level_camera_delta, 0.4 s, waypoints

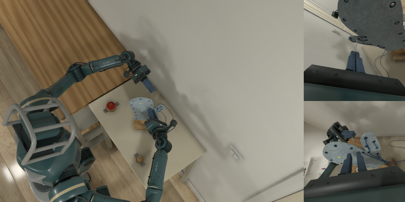R 43 1480 635, -26 30 92, 71 70 -3, 15. L 46 1483 756, 60 30 -74, -42 91 3, 1. Base. Camera 1754, 3 91 42, 100 -3 0

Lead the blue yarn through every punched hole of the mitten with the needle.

R500494506500500500500 L499489497500500500499 B500500500
